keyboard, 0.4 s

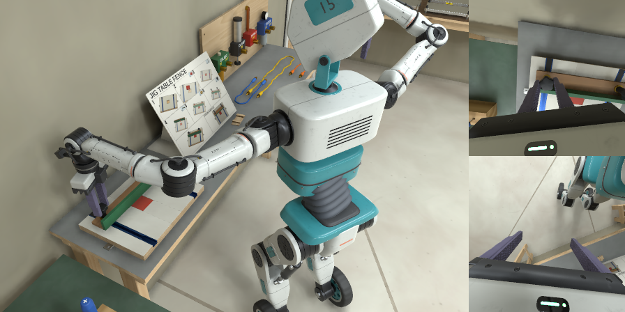R 464 672 1431, 0 100 -1, -88 0 -48, 128. L -420 883 823, 0 100 0, 20 0 98, 36. Base. Camera 965, 0 63 77, 100 0 0

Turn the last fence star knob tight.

L> s1 x10
